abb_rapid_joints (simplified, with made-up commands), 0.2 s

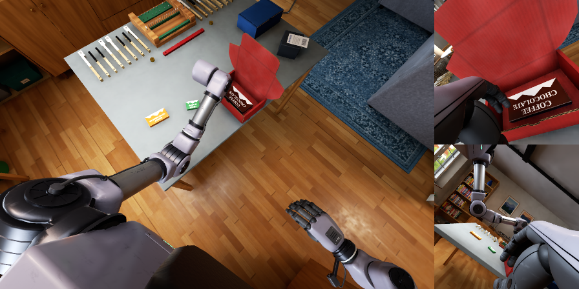R joints -29 72 125 145 -40 -96, 302 -215 922, 16 62 -77, 19 74 64, 26, tips 15 26 125, 22 67 125, 5 67 125, -13 68 121, -33 69 109. L joints 28 0 87 1 -80 0, 617 266 872, -4 -1 -100, -100 1 4, 67, tips 15 -5 124, 24 -87 125, 5 -88 125, -11 -40 66, -27 -38 60. Torso joints 598. Base. Camera 204 28 1522, 26 17 -95, 55 -84 0
T_ROB_R: MoveAbsJ [-28.7,72.4,125.2,145.4,-40.0,-96.0], v10, fine, tool0;
T_ROB_R: g_MoveTo 26.4;
T_ROB_R: Set_thumb [14.8,25.9,124.7];
T_ROB_R: Set_index [22.3,67.2,125.0];
T_ROB_R: Set_middle [5.0,67.4,125.4];
T_ROB_R: Set_ring [-12.6,67.8,121.2];
T_ROB_R: Set_little [-32.6,68.9,109.5];
T_ROB_L: MoveAbsJ [27.8,-0.1,86.9,0.7,-80.3,0.1], v10, fine, tool0;
T_ROB_L: g_MoveTo 67.3;
T_ROB_L: Set_thumb [14.9,-5.2,124.4];
T_ROB_L: Set_index [24.1,-86.8,124.9];
T_ROB_L: Set_middle [5.0,-88.0,125.2];
T_ROB_L: Set_ring [-11.3,-39.9,66.0];
T_ROB_L: Set_little [-27.1,-37.9,59.7];
Set_torso [598.1];
Set_base [0.0,0.0,0.0];

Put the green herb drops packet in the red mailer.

T_ROB_R: MoveAbsJ [-28.7,72.5,125.2,145.5,-39.9,-96.1], v10, fine, tool0;
T_ROB_R: Set_thumb [14.9,25.8,124.7];
T_ROB_R: Set_index [22.4,67.6,125.0];
T_ROB_R: Set_middle [5.0,67.8,125.3];
T_ROB_R: Set_ring [-12.8,67.8,121.2];
T_ROB_R: Set_little [-32.3,69.3,109.5];
T_ROB_L: MoveAbsJ [23.2,3.1,91.5,-7.7,-83.7,18.3], v400, fine, tool0;
T_ROB_L: g_MoveTo 60.1;
T_ROB_L: Set_thumb [14.9,-9.4,124.8];
T_ROB_L: Set_index [24.2,-83.9,125.4];
T_ROB_L: Set_middle [5.0,-85.8,125.2];
T_ROB_L: Set_ring [-11.3,-39.9,65.0];
T_ROB_L: Set_little [-27.2,-38.1,59.2];
Set_base [-0.1,0.0,0.0];
